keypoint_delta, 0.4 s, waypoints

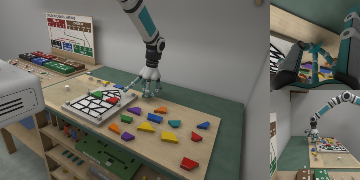R 81 394 764, -8 100 -4, 44 0 -90, 20, tips 0 -16 147, 109 -36 133, 11 15 147, -11 16 147, -109 -36 133. Base. Camera 438, 2 44 90, 100 -5 0

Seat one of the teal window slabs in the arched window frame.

R448458495504499472509499515t500504499i495501503m498497499r502497498l501500501 B500500500
